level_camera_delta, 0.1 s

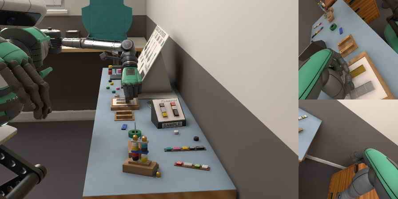R -231 194 588, 0 100 0, 98 0 -18, 96, tips 15 -12 123, 21 106 124, 4 106 125, -13 107 122, -28 104 102. L -83 431 1354, 1 100 0, -11 0 99, 0, tips 18 -37 106, 19 -58 108, 7 -42 72, -9 -40 62, -21 -39 56. Base. Camera 1249, 0 30 96, 100 0 0

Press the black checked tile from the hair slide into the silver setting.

R500500500 L500500500t500501500i500499500m500500501r499500502l500500501 B500500500
